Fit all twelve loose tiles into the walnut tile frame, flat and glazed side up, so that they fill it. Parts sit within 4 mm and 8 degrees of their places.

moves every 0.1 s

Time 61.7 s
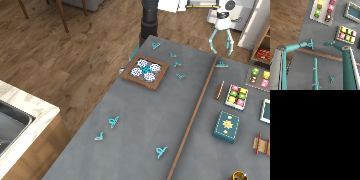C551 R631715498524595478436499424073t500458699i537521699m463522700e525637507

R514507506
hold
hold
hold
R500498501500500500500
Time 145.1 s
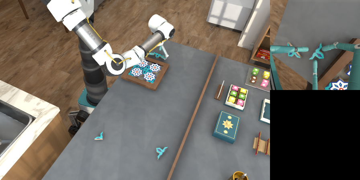C551 R541746523511597520457523413050t500470668i528516668m472516668e477682439

R500494501486500507500i499499500m502499500
R500497500485500508500i498498499m501499500
R500497500487500507500
R500498500490500505500
R499499500493500503500i499500500
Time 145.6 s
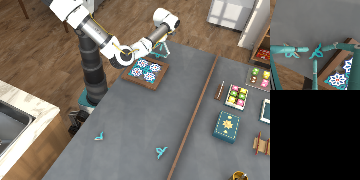C551 R540745522502600503456503410048t500470668i527515667m474515668e486677448

R499499500
hold
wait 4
R499500501
hold
hold
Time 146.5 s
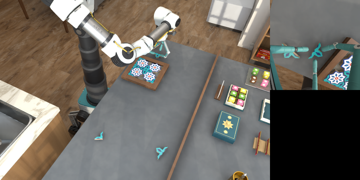C551 R540745521500600500456500410047t500470668i526515667m474515668e487677449

R498501500500503500500e496504501
R498502500500505500500
R498505500500506500500
R498507500
R499507500500503500500
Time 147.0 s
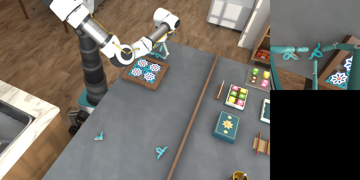C551 R540746521500600500451500413047t500470668i526515667m474515668e486678450

R499506500
hold
hold
hold
hold
Rt500505500i496497500m504498500
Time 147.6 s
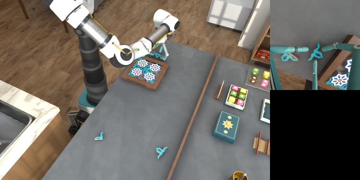C551 R539748520500600500450500413047t500470668i526515667m474515668e485679450

hold
Rt500505500i496498500m505498500
Rt500505500i496498500m505498500
Rt500505500i496498500m504497500
Rt500505500i496498500m504497500
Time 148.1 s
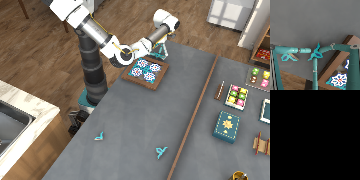C551 R539748520500600500450500413029t500480668i519511667m482511668e485679450

Rt500505500i496498500m504497500
Rt500505500i496498500m505498500
Rt500505500i500499500m501500500
Rt500505500i501500500
Rt500501499i498499499m502499499
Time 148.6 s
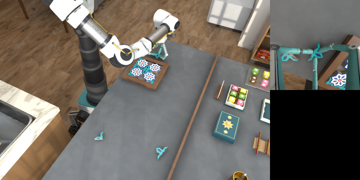C551 R539748520500600500450500413022t500487668i517510668m484509668e485679450

Rt500502498i494497497m506496497
Rt500501498
Ri495498498m505498498
Ri495499498
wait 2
R499497501
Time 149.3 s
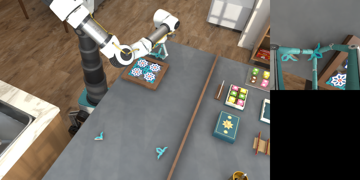C551 R539748520500600500450500413021t500487666i517509667m484508668e485679450

R499494501
R499489501m506499497
R498483499500500498500t500501500
R491471490502499492500
R482462478504498486500
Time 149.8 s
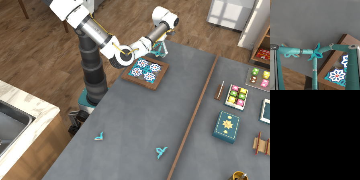C551 R539742519504600501451503413021t500487667i517509667m484508668e485678447

R472466462504497487500i494500498e467498440
R465478452501497493500
R468496452498497505500
R476508460496497513500
R486513475496498514500m506499497
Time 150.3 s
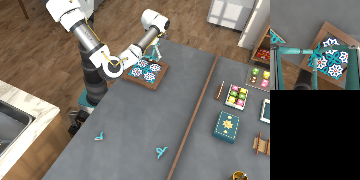C551 R527737502506600502454504411021t500487667i516509667m484508668e474676428

R493513487
R497509496
R498506500
hold
Rm506500497
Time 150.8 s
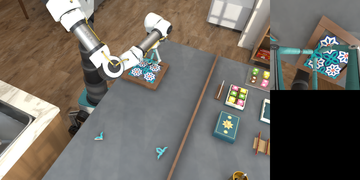C551 R526740500500600500455500411021t500487667i516509667m484508668e474676428

Rt500500501
Rt500499500
Rt500500499
Rt500502498i496498498m505497498
hold
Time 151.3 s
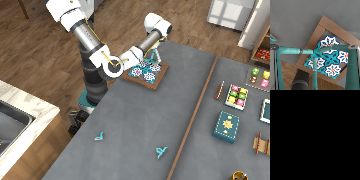C551 R526740500500600500455500411021t500487666i517509667m484508667e474676428

R500500501500499500500m505498498
R501501502i495498498
R501503502
R501504502
R500505501
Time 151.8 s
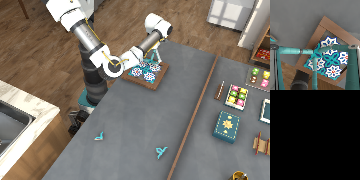C551 R526741500500600500455500410020t500487666i517509667m484508668e474676428

R499505501
hold
hold
Ri495499498
hold
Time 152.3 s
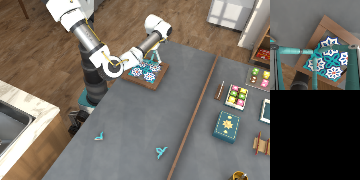C551 R526743500500600500455500410020t500487666i517509667m484508668e474677428

hold
Rt500501500i497499499m503499499
R500498501t500499500i500499500m501500500
R500495501i501500500m499500500
R500491501t500498500i502501500m498501500
R499487501t500497500i502502500m497502500
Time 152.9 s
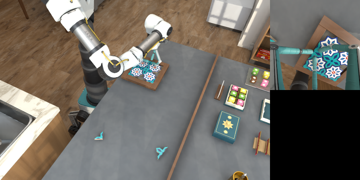C551 R526742500500600500455500410022t500486666i518509668m483508668e474676428

R499484502500500498500t500490501i506504500m494504500
R499481508502499489500t500486501i509506504m491506501
R500478518505497480500i506505500m494505500
R502480535507494474500e485507493
R505483552508492474500i500500498
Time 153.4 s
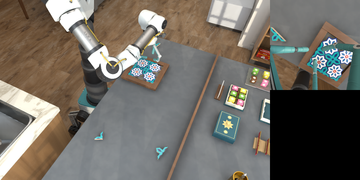C551 R528735504517599504459510410047t500471667i526515668m474515668e472676425

R511490566507490481500
R515495574505489490500
R519503576500489502500
R520511573495489513500
R519522562490491522500e546493584
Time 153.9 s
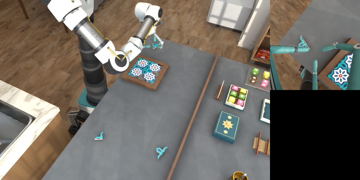C551 R535734532526596511473518405047t500470667i526515668m474515668e482679443

R515529547487494526500e539489584
R508527529489496521500e524492562
R503520514
R500512504497499505500
R499507500
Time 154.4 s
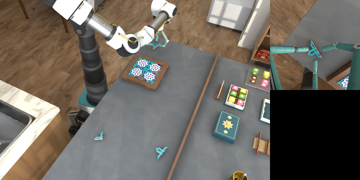C551 R538744543500600500477500403047t500470667i526515668m474515668e492676466

hold
hold
R499500501
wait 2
R499503502t500505500i496498499m505497499
R499506502
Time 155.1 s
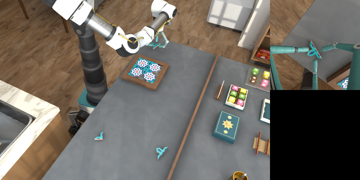C551 R537745543500600500477500403044t500472667i525514668m475514668e492677466

R499508503500501500500t500505500i495498500
R500506502t500505500i496498500m504497500
R500504502t500505500i496498500m504498500
Rt500505500i496497500m504498500
Rt500505500i496497500m504498500
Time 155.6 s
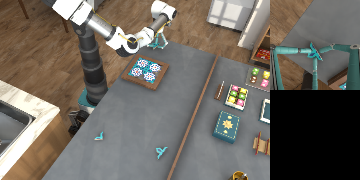C551 R537747543500600500476500403027t500481667i518511667m483510667e492677467

Rt500505500i496497500m504498500
Rt500499500i496498500m499500500
Rt500499500i496498500
Ri496498501
Ri496498500
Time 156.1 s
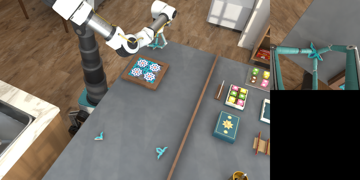C551 R538747543500600500476500403022t500482668i512507668m483510667e492677467

Rt500501499i499500499m501499499
Rt500503498i498499498m503498499
hold
hold
R499497501t500502500
R499494501m503498499
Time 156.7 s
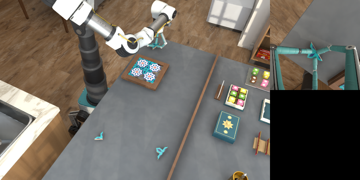C551 R537747543500600500476500403019t500483666i510506666m483510667e492677467

R500489501t500501500
R499484500500500499500t500502500
R497477496503502495500
R494473490506505490500
R488473478510510484500
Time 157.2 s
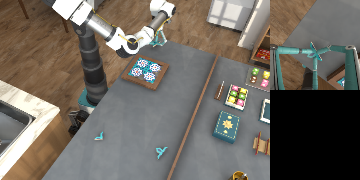C551 R537741542505600502474503403018t500484668i510506666m484510667e491677462

R483476466513515479500e460518433
R477479453515521478500t500503498i498499500
R473483442515527481500
R472486434512531488500
R472489431509534496500i498498499m503497499
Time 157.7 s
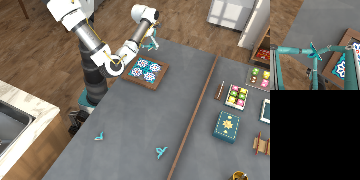C551 R531733524533593514452529417018t500484667i510506667m484510667e471683434

R474492430504535507500
R476495429501536515500t500502499i499499499m502498499
R477498429500536520500
R478500429500536519500m503497498e478483466
R476502430500535516500e473482463
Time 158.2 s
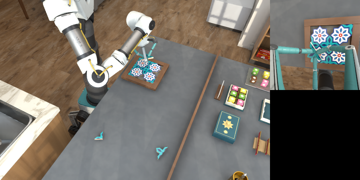C551 R520732495522597504415521452018t500484667i509506667m484510668e457682420

R477503432500534513500
R479506440501530510500i498499499
R483508450501525508500
R488511464500519509500t500503498
R493513476500513510500
